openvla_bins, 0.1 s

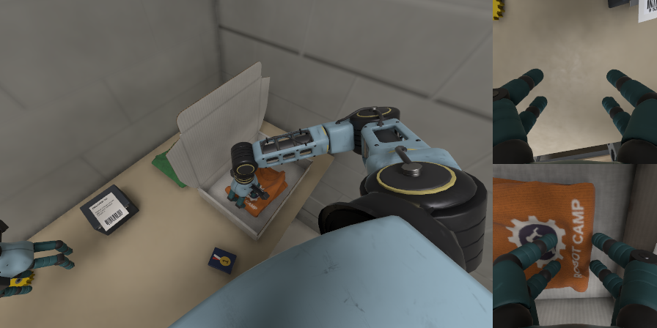R -7 115 677, 0 58 81, -65 61 -44, 37, tips 18 -27 131, 19 26 131, -19 26 131, -19 -26 131. L -467 247 449, 0 58 82, 83 -46 33, 69, tips 18 43 131, 19 -42 131, -19 -43 131, -19 42 131. Base. Head -34 54. Camera 670, 0 -58 -81

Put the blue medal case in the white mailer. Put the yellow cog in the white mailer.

128 128 128 126 126 129 92 128 128 128 128 128 128 128 128 128 128 128 128 128 128 128 128 128 128 159 128 128 128 128 128 128 128 128 128 128 128 128 128 128 128 128 128
